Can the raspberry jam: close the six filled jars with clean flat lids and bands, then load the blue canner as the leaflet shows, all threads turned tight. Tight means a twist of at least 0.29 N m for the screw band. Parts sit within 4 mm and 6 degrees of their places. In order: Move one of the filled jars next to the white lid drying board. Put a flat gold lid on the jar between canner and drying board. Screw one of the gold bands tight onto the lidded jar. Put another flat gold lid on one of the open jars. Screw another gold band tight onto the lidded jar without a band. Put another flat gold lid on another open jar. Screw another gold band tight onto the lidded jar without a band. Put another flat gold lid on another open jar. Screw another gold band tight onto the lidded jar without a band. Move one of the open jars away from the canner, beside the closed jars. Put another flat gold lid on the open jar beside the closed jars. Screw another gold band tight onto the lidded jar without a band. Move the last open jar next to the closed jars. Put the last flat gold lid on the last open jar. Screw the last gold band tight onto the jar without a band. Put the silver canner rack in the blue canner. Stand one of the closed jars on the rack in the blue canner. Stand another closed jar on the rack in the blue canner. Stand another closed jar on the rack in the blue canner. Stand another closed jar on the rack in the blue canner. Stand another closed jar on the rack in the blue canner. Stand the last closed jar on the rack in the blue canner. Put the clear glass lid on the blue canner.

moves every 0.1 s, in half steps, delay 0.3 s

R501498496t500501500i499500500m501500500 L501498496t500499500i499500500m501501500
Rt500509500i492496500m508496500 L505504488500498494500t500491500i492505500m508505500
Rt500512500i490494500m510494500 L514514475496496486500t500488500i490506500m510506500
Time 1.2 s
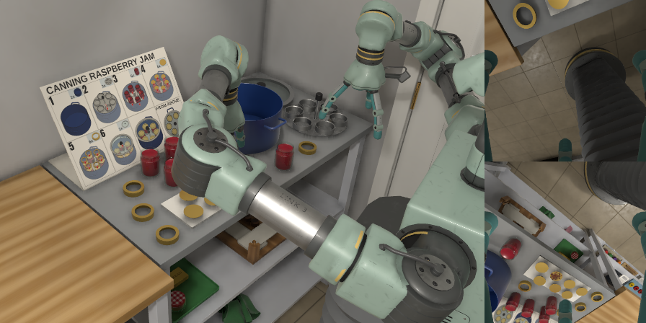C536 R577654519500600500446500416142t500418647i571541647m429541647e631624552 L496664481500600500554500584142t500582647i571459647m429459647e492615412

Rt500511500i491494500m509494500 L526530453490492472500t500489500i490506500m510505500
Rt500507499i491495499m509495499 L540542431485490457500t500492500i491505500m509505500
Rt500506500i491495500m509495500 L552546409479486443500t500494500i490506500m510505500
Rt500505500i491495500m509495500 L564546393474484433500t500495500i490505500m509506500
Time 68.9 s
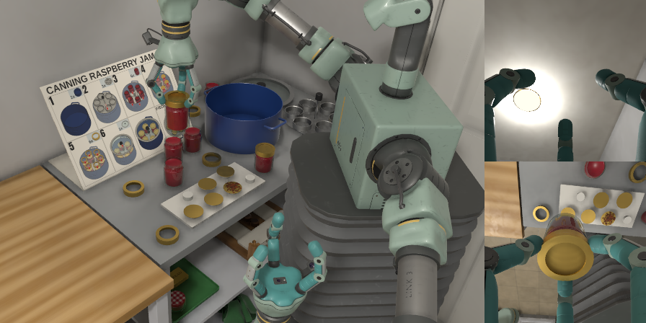C536 R471639508500600500585500553052t500466646i530518646m471516646e504592569 L522636394500400500486500599072t500544646i538478647m462478647e565665348

R545432435500388500500i482487493m519490493 L452496646497530500500e368532581
R549430431500388500500 L451496644497530500500e372528592
R551430425499388499500 L451496644499530499500e377524604
R555426418500388500500 L451496644499528499500e383516612
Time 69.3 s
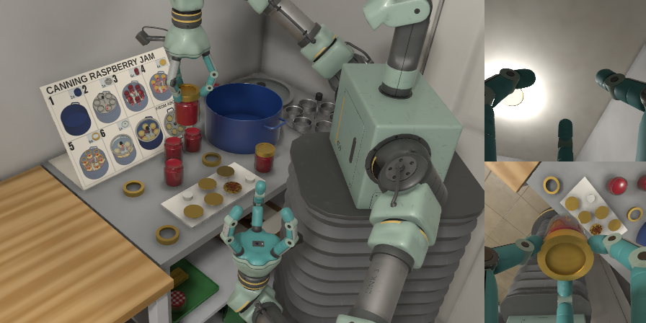C536 R477630497500600500538500592052t500466646i530518646m471516646e506585561 L514637415501400499502499600072t500544646i538478647m462478647e549672356

R559424413500390500500 L452496646499528499500e392510620
R558428415500404500500 L452494646497530500500e400502626
R554438422499422499500i480488492m518489493 L453484638497530500500e412490625
R539460441499446499500 L461462613499524499500e427470602
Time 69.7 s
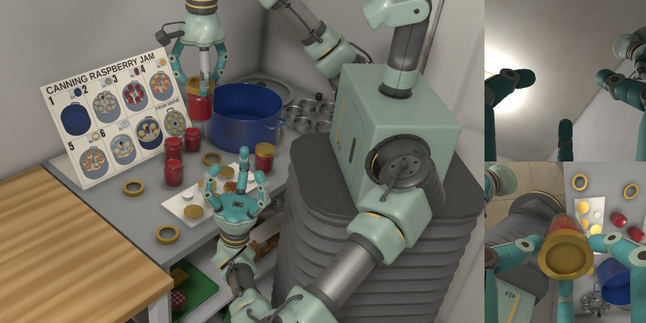C536 R485617483500600500470500595052t500466646i531517646m472517646e510577548 L505637441500400499520499598072t500544646i538478647m462478647e527677374

R528480463499466501500 L472442582499518499500
R515494484499484501500 L485436546
R508496494 L495444520i499501500
L502464504t500496500i494503499m506503499
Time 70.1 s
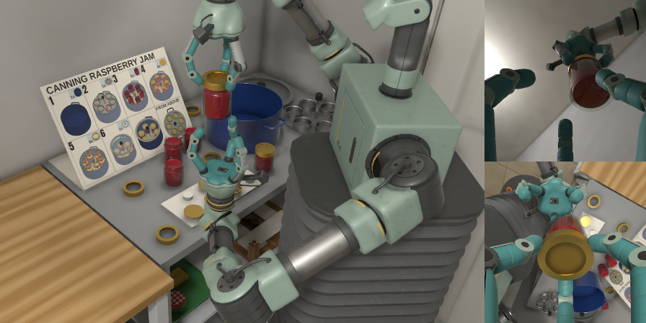C536 R494608469500600500431500572052t500466646i530517646m472517646e517570533 L497633464501400499536499593072t500544646i538478647m462478647e510676396

L503482500t500497500i497502500m503502500
Lt500495500i496503500m504502500
Lt500495500i496502500m504502500
Lt500495500i496502500m504502500
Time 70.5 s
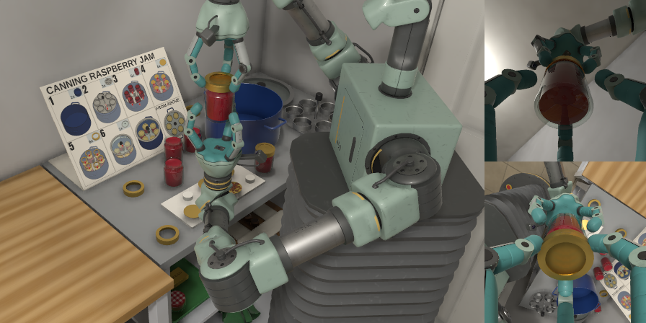C536 R495607468500600500427500569052t500466646i530517646m472517646e518570531 L495624468500400500539500592066t500542646i535480647m464480646e505668400

Lt500495500i495502500m504502500
Lt500495500i499501500m499500500
Lt500495500i500500499m499500500
R503496503500500500500 Lt500499500i498501500m502501500
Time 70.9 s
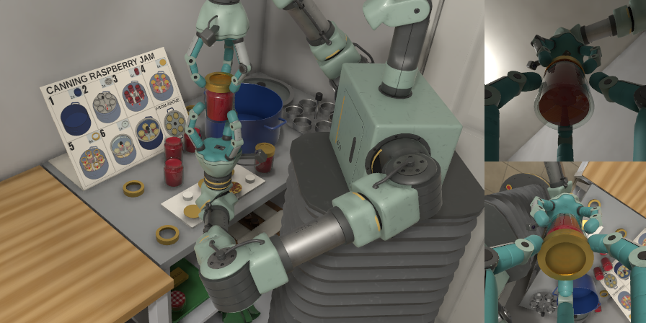C536 R495607468500600500428500569052t500466646i530517646m472517646e518570531 L495624467500400500539500592056t500536646i531482647m468481647e505668400

Lt500495498i490506497m511506497
Lt500489496i482510494m518510494
Lt500485495i479512492m522512492
Li480511492m521511493
R506496503
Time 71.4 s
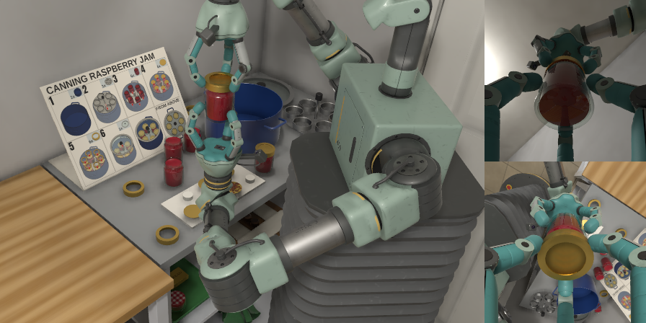C536 R495607468500600500427500569052t500466646i530517646m472517646e518570531 L495624467500400500539500592054t500533647i530483647m468482647e505668400

hold
Lm520510493
Rt501515495i479489492m517488493
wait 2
R503498503500524500500t501519494i476486490m521486491
R503498503500550500500t501520493i475485489m522486490
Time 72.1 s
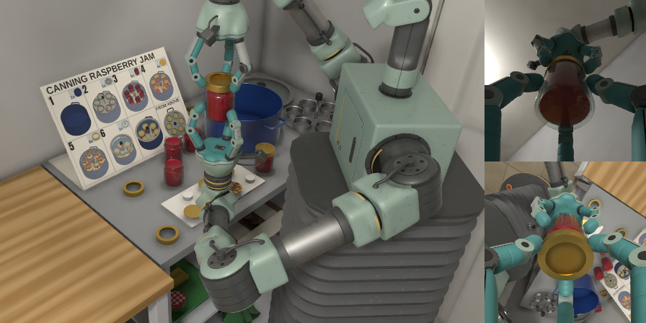C536 R495607468500600500427500569052t500466646i530517646m472517646e518570531 L495624467500400500539500592052t500533646i529484646m469483646e505668400

R503500503500584500500t501520493
R504500501500608500500t501520493
R503500503500622500500t501520493
R503500503500628500500
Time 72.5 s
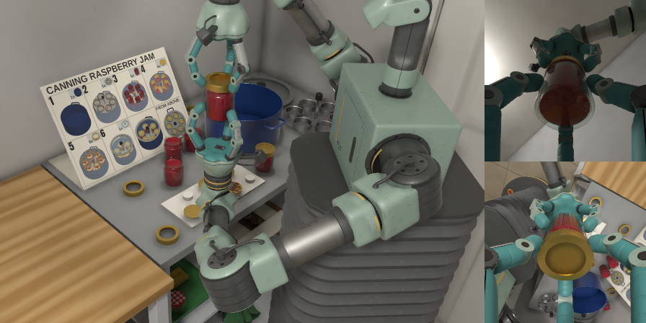C536 R495608468500600500442500581052t500466646i530517646m472516646e518570531 L495624467500400500539500592052t500533646i529484646m469483646e505668400

R503500503500628500500
R503500503500628500500
R503500503500628500500
R503498503500630500500
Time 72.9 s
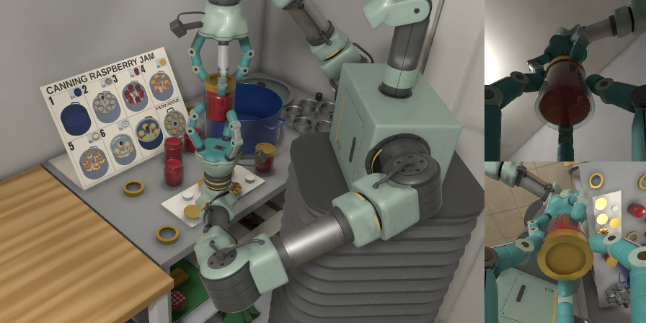C536 R495608468500600500513500599052t500466646i530517646m472516646e518570531 L495624468500400500539500592052t500533646i529484646m469483646e505668400

R504498504500630500500
R504498504500630500500
R504498504501628501500
R504500501501628501500e493508496
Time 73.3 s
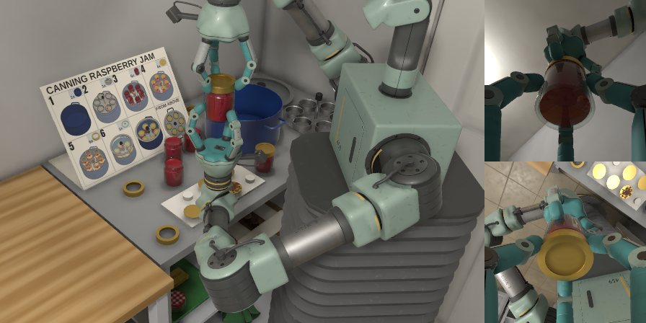C536 R495608468500600500580500560052t500466646i530517646m472516646e518570531 L495624468500400500539500592052t500533646i529484646m469483646e505668400

R504500501500624500500 Lt500485495i480509493m521509493
R503500503500618500500
R503498503500600500500
R503498503500580500500
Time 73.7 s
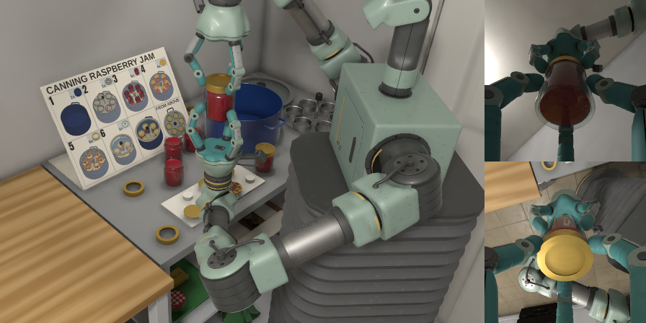C536 R495609468500600500599500484052t500466646i529517646m471516646e517571531 L495624468500400500539500592052t500533646i529484646m469483646e505668400

R506498503500566500500
R506498503500562500500
R504498504500562500500
R503498503501562499500
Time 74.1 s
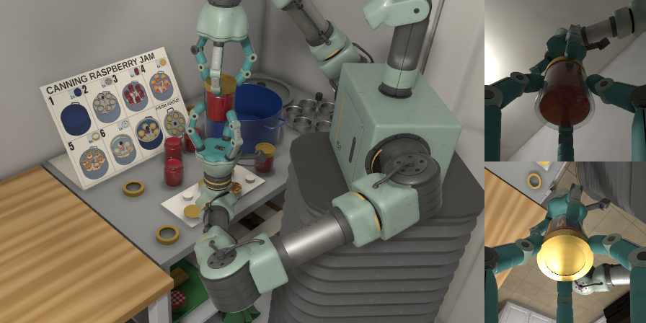C536 R495609468500600500576500435052t500466646i529517646m471516646e517571531 L495624468500400500539500592052t500533646i529483646m469483646e505668400

R503498503501560499500t501520493i475484488m523487490
R504498501500560500500
R506498503501562501500
R506498503500562500500t501520493i475486488 Li482512493m523507492
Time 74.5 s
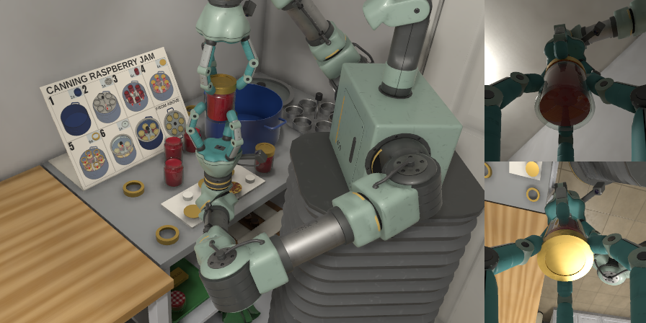C536 R495609468500600499545500411052t500466646i529518646m471516646e517571532 L495624468500400500539500592052t500533646i529483646m469483646e505668400

R506498503501562499500 Li484514493m524505492
R503496503500486500500t501520493i473488488m519483490 L503498503500500500500i485516493m526504492
Rt501520493i472492489m518479490
Rt501520493i471494489m517478490
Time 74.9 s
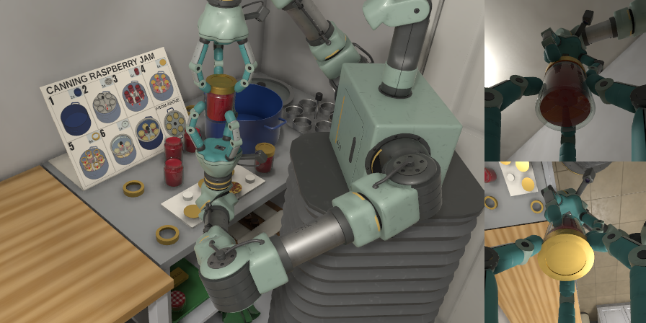C536 R495609468499600500505500400052t500466646i532514646m474520646e517570531 L495624468500400500539500592052t500532646i526480646m467485646e505668400

hold
Li481513492m522506492
hold
R501496501500506500500t501520493i474492490m521479489
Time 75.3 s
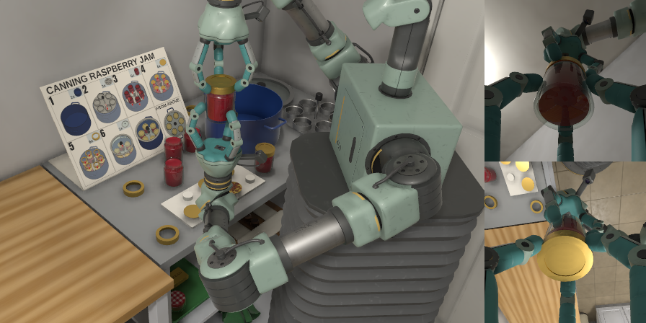C536 R495609468500600500516500401052t500466646i530514645m472519646e517570531 L495624468500400500540500592052t500532646i529482647m469483646e505668400

R501496501500514500500
R501496501500520500500
R503496503499524501500t501520493i474493490m520478489 Li482515492m523505493
R503496503499522501500
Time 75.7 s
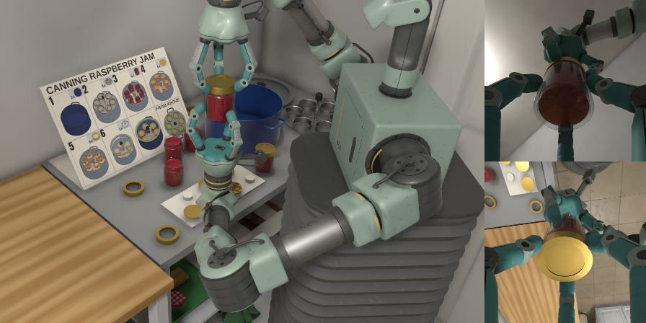C536 R495609468500600500513500401051t500466646i529515645m472519646e517570531 L495624468500400500540500592052t500532646i529482647m469483646e505668400

R503496503500516500500 Li483517492m524504493
R503496503500510500500t501520493i473495490m520476489
Li484518492m525502492
hold
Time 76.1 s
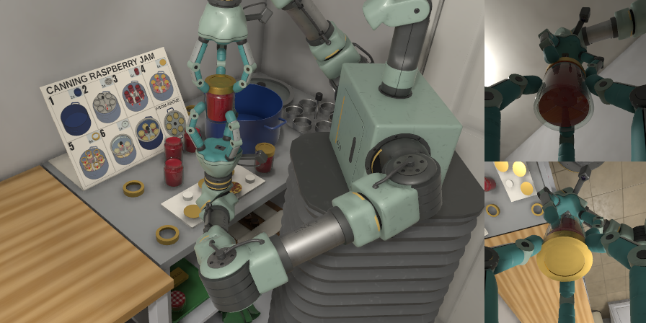C536 R495609468499600499503499400051t500466646i530514645m472519646e517570532 L495624468500400500541500591052t500532646i528480646m468484646e505668400

Rt501520493i472496490m519475488
hold
Lt500492497i489510496m516502496
Rt501520493i473497490m519474488 Lt500499500i498502500m503500500
L503496500500494500500t500501500i501499500m499499500
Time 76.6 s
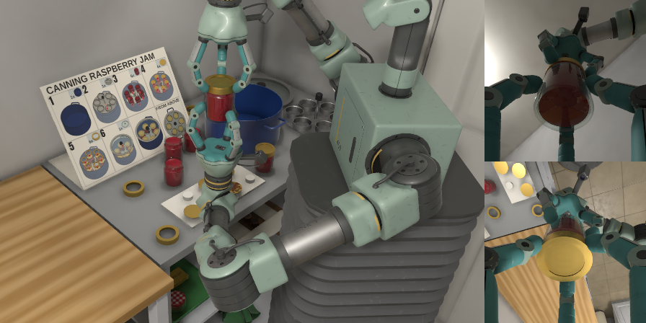C536 R495609468500600499501499400051t500466646i529514645m472519646e517570532 L495624468500400500541500591052t500532646i528481646m468484646e505668400

L503496500500496500500t500503500i503499500m499499500
Rt501520494i482491493m527481488 L503504500t500504500i504499500m499498500
Rt501520493i486489494m530485487 L503522503t500507500i506497500m497497500
L505540494499498501500t500508500i507498500m495494500
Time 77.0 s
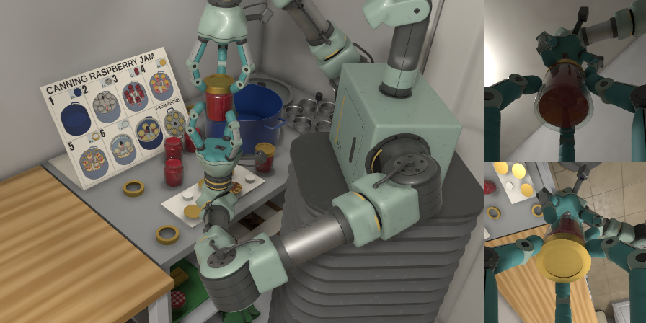C536 R495609468500600499500499400052t500466646i522520644m464513647e517570532 L495624468500400500539500592055t500533646i529480647m465483647e505668400

Rt501520493i487488494m531485487 L513556474499494501500m496495500
R500500506501500501500 L524558444500486500500t500504501i504500500m500498500
R494510519501498501500 L537544405500478500500e564536417
R482526538500492500500 L547522376500474500500t500501500m502501500e578514390
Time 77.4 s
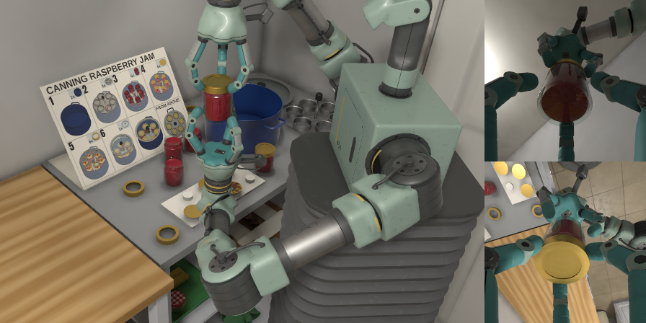C536 R495609468500600499500499400052t500466646i522519645m464514647e517570532 L496629467500400500539500592069t500541646i535478647m461478647e508673399

R466544561500486500500 L552506361501472501500e590498376
R452560583500480500500i484488492m529484487 L552500361501470501500e600492380
R443574599500474500500 L554498363501470501500e609486388
R441582608500468500500 L554496363500470500500e616476395
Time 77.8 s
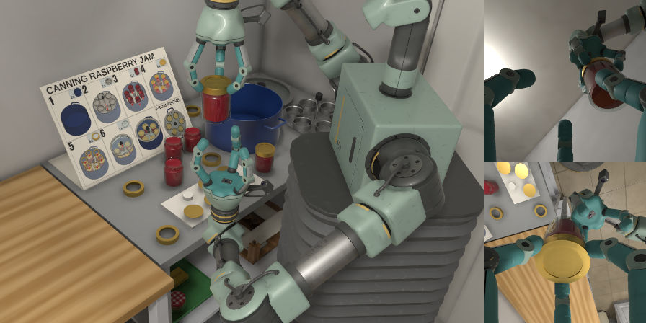C536 R492612471499600500502500400052t500466646i524518645m466515647e514573538 L502637449500400501526501597072t500544647i538478647m461478647e521677381

R439584609500464500500 L553496360501472501500
R442586606500460500500 L555496358501472501500
R442586606500458500500 L555496358501470501500
R442588606500456500500 L552492364501470501500
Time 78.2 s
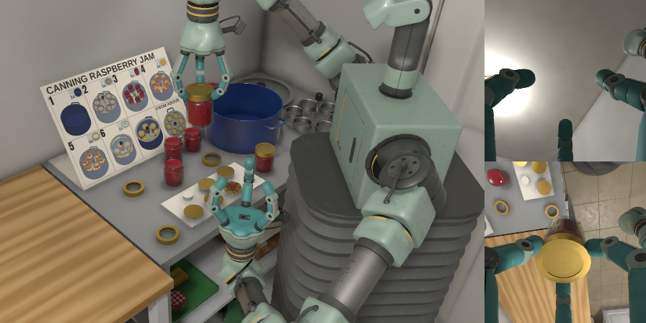C536 R483624486499600500516500401052t500466646i525517645m467516647e508579551 L510637427500400501510501599072t500544646i538478647m462478647e536675365

R440588605501456501500m529483487 L547486376501474501500
R440590605501456501500 L538478397501478501500
R442592604500454500500 L527472428501484501500
R442594604500454500500i481489492m527484488 L516472458501488501500
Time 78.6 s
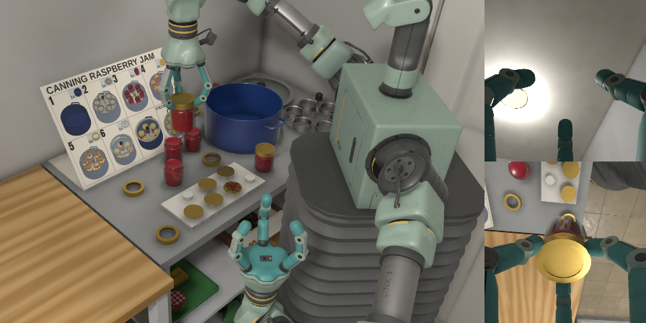C536 R471643508500600499544499410052t500466646i525517645m467516647e504593572 L520637398500400501490501599072t500544646i538478647m462478647e565665348

R442596601500456500500 L508480483
R443596599501458501500 L504490496
R446600596501460501500m528483487
R447602592501464501500
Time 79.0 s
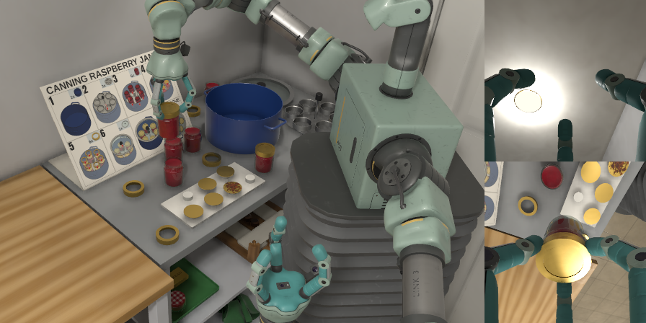C536 R461658524500600499565499424052t500466646i526517645m468517647e503601581 L524633386500400501480501598072t500544646i538478647m462478647e573660345

R452610586500468500500
R459612576501472501500
R470614557500478503500
R483604533500484503500
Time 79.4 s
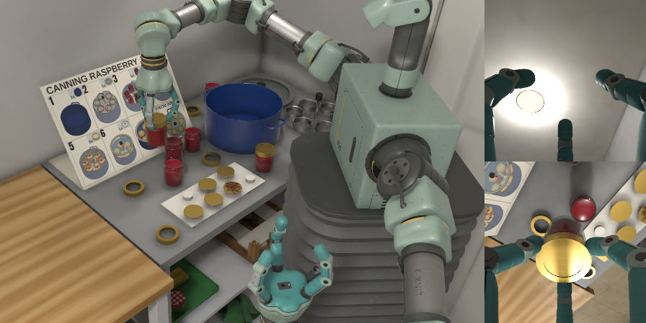C536 R449680543500600500584499445052t500466646i527517646m468517647e503616590 L524632385500400500479500598072t500544646i538478647m462478647e573659345

R495588514
R500564506
R501544501
R503528500
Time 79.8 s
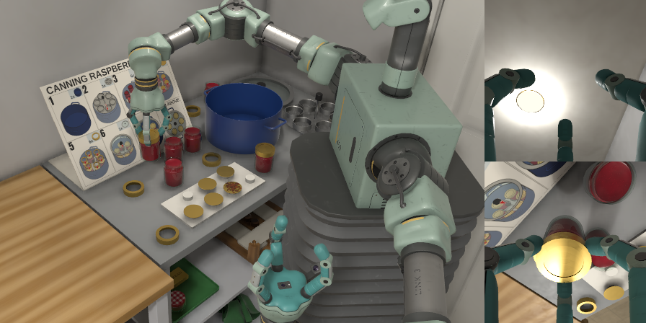C536 R444698552500600500590500456052t500466646i527517646m469517647e501625592 L524632385500400500479500598072t500544646i538478647m462478647e573659345

R503516500
R503510500t499512496i489493496m517489494
Rt500502500i498499500m503498500
Rt500499500i501501500m499501500
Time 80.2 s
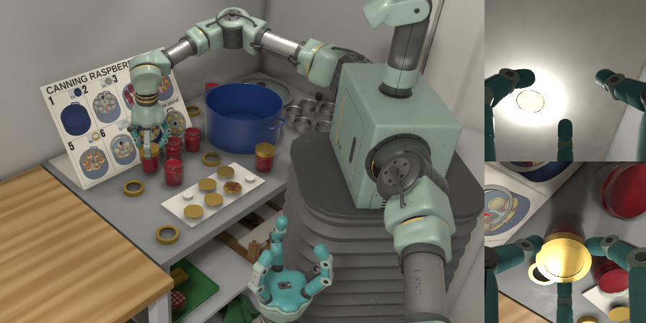C536 R444709553500600500590500457052t500466646i527517646m469517647e500632591 L524632385500400500479500598072t500544646i538478647m462478647e573659345

Rt500498500i501501500m498501500
Rt500497500i502502500m497501500
Rt500494500i506504500m495502500
Rt500493500i508504500m495503500
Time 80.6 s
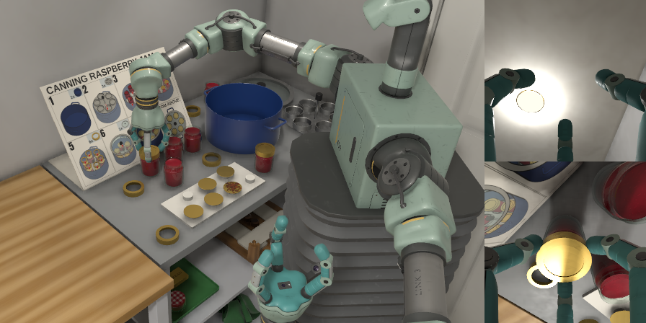C536 R444710553500600500590500457055t500465647i528517646m467518647e500632591 L524632385500400500479500598072t500544646i538478647m462478647e573659345

Ri507503500
Rm499501500
hold
hold
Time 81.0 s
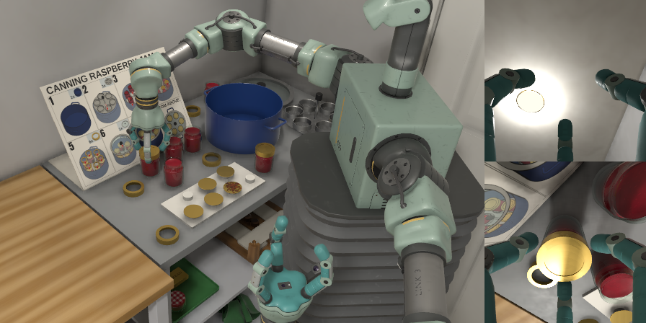C536 R443710553500600500590500457068t500457647i535521646m462521647e500632591 L524632385500400500479500598072t500544646i538478647m462478647e573659345

hold
R503484500t500505500i496497500m505498499
R506470500500498500500
R521456495500492500500t500501500i499499500m502499500
R542450486500482500500t500506499i493496499m508496499
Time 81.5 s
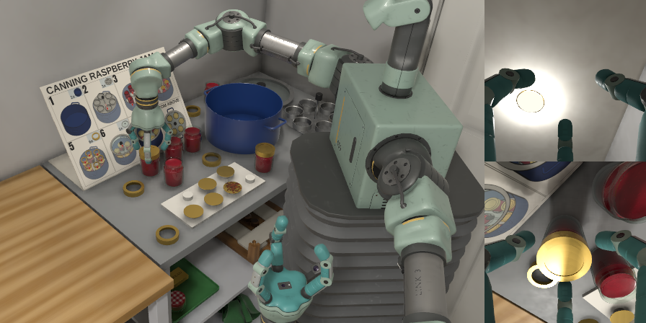C536 R444710553500600500590500457070t500457647i537522646m463521647e500632591 L524632385500400500479500598072t500544646i538478647m462478647e573659345

R576450472500466500500t500501500i499500500m500500501
R607458459499448499500t500506499i494496499m506497499
R631476451500436497500t500499500i502501500m498501500
R639494447500428497500m498501500e521482522
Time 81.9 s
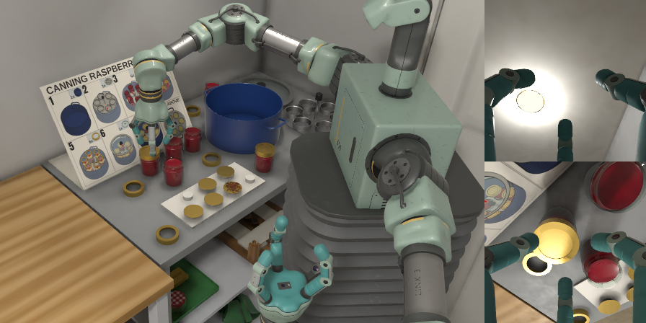C536 R450702550499600500594501467057t500463646i532518646m469518646e503626595 L524632385500400500479500598072t500544646i538478647m462478647e573659345

R635520449501428499500i503502501e509498511
R622544454499434499500e500510503
R593566465499446499500e488530492
R563578478499460499500
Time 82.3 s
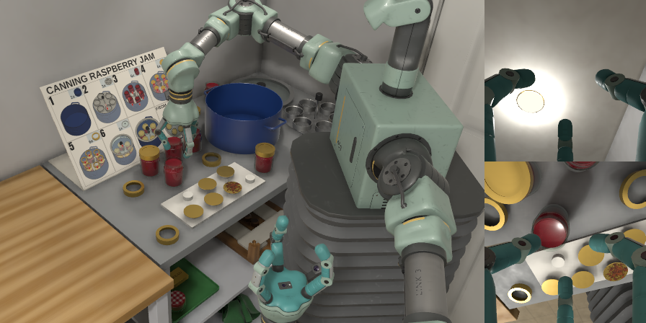C536 R470699542500600500600500503059t500462646i533519646m468519646e507623599 L525632385500400500479500598072t500544646i538478647m462478647e573659345

R532572488499476499500
R514558496
R504534501
R503514503500500500500
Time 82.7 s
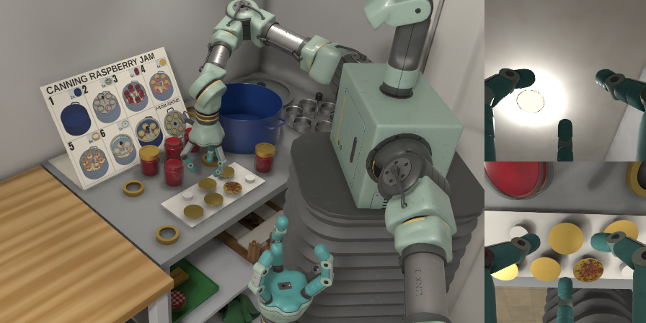C536 R486713536500600500593500536061t500462646i534519647m467519646e506629598 L524632385500400500479500598072t500544646i538478647m462478647e573659345

hold
hold
hold
hold
